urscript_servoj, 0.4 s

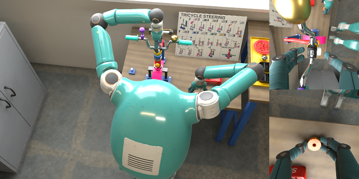R joints 99 62 -102 120 67 -60 -19, 389 -174 17, 0 0 -100, -27 96 0, 29, tips 0 -24 145, 12 22 147, -12 22 147. L joints 127 61 -67 114 -70 97 -89, 428 89 371, 3 -2 -100, -99 -13 -3, 52, tips 0 36 145, 12 -33 146, -12 -34 146. Torso joints 367. Base. Camera -630 -194 1704, 48 21 -85, 29 -95 -7
servoj([1.7283, 1.0868, -1.7838, 2.0999, 1.1651, -1.0557, -0.3247]) # right
rq_move(196) # right
set_thumb([0.000, -0.024, 0.145]) # right
set_index([0.012, 0.022, 0.147]) # right
set_middle([-0.012, 0.022, 0.147]) # right
servoj([2.2233, 1.0706, -1.1776, 1.9826, -1.2158, 1.6965, -1.5579]) # left
rq_move(149) # left
set_thumb([0.000, 0.036, 0.145]) # left
set_index([0.012, -0.033, 0.146]) # left
set_middle([-0.012, -0.034, 0.146]) # left
set_torso([0.367])
set_base([0.000, 0.000, 0.0000])

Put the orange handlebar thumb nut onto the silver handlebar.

servoj([1.7294, 1.0860, -1.7846, 2.0992, 1.1661, -1.0555, -0.3318]) # right
rq_move(231) # right
set_thumb([0.000, -0.011, 0.141]) # right
set_index([0.012, 0.012, 0.144]) # right
set_middle([-0.012, 0.013, 0.143]) # right
servoj([2.2794, 1.0619, -1.1410, 1.9201, -1.1580, 1.7652, -1.5667]) # left
rq_move(148) # left
set_thumb([0.000, 0.036, 0.146]) # left
set_index([0.012, -0.034, 0.146]) # left
set_middle([-0.012, -0.035, 0.146]) # left
